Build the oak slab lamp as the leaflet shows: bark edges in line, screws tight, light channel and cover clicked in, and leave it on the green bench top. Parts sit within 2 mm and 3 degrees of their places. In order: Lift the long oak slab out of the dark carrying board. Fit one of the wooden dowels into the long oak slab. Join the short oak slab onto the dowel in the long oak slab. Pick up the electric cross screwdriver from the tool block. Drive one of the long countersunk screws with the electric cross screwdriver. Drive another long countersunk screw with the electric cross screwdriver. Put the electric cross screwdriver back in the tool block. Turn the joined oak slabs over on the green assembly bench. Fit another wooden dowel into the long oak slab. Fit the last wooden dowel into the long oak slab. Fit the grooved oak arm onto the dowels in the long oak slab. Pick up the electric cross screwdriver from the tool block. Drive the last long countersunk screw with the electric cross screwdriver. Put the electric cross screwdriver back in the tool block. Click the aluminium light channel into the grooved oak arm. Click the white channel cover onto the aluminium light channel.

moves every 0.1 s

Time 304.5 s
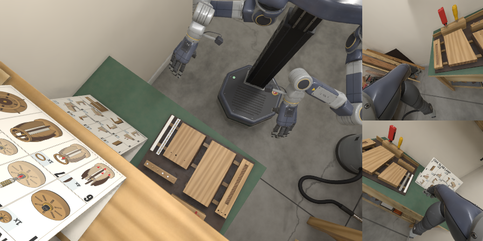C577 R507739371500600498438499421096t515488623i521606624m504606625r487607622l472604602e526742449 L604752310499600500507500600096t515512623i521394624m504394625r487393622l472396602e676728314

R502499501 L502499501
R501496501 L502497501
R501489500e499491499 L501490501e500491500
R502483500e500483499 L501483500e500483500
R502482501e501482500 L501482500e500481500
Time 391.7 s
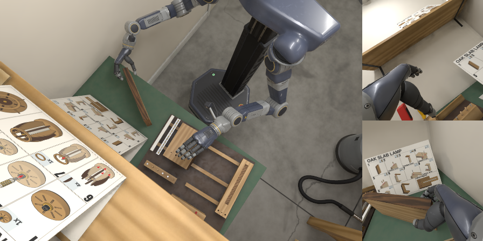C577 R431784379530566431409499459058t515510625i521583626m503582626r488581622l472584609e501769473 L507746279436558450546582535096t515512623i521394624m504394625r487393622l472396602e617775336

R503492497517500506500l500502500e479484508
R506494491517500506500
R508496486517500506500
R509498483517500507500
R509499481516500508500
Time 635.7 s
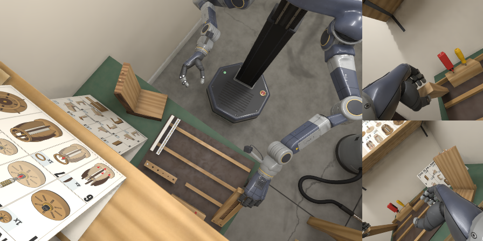C577 R516741352519524405402501481053t515513624i521580625m504581626r487580622l473583609e530762476 L564749233478590462545544578036t516483623i521432625m503432625r488433621l472433610e656708311

Lt499498501r500496500l500494500
Lt499496501i500499500
L500502499t499495501
L499506497
L497510495t500496500
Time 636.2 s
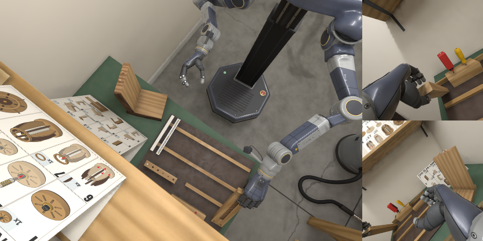C577 R516741352519524405402500481053t515513624i521580625m504581626r487580622l473583609e530762476 L564750232478590462545544578036t515481625i521430625m504429625r488429621l472427610e655709312

L497512493
L496514492
L496513492
L497510494t500498499
L499507497
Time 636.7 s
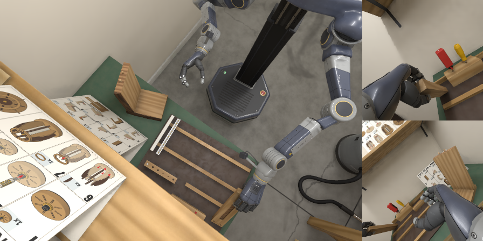C577 R516741352519524405402501481053t515513624i521580625m504581626r487580622l473583609e530762476 L562757228478590462545544578034t515479625i521430625m504429625r488429621l472427610e649713312

L500503499
hold
hold
Lt500499500
Li500503500m500504500r500503500l500504500
Li500504500m500505500r500504500
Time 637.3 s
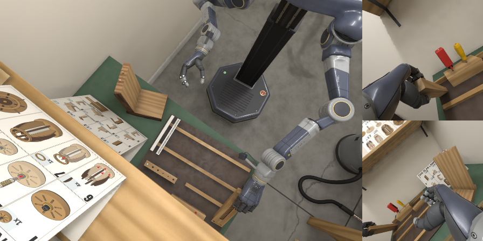C577 R516741352519524405402501481053t515513624i521580625m504581626r487580622l473583609e530762476 L561758227478590462545544578033t515479624i521431625m504431625r488431621l472429610e649714312

Lt500499500m500505500l500505500
Li500504500m500505500r500504500l500506500
Lt500499500i500504500m500505500r500504500l500506500
Li500504500m500505500r500504500l500506500
Li500504500m500505500r500504500l501506500
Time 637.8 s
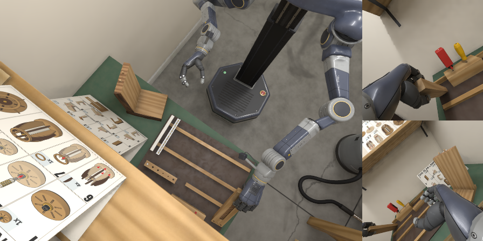C577 R516741352519524405402501481053t515513624i521580625m504581626r487580622l473583609e530762476 L561758227478590462545544578026t515480625i521437625m504439625r488437621l472438610e649714312

Li500504500m500505500r500504500l501506500
Li500504500m500505500r500504500l500507499
Li500504500m500506500r500504500l500506499
Li500504500m500506500r500504500
Li500504500m500501499r500504500
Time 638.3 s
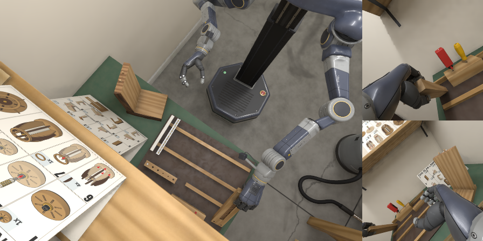C577 R516741352519524405402501481053t515513624i521580625m504581626r487580622l473583609e530762476 L561758227478590462545544578021t515481625i521443625m504446626r488443621l472447609e649714312

Li500505500m500499499r500504500
Lt501487498i500503499m500504498r500507500l500502500
Lt502473494i499509496m500509497
Lt503467490i499512494m501510496r500503499
Li499514494r501505498
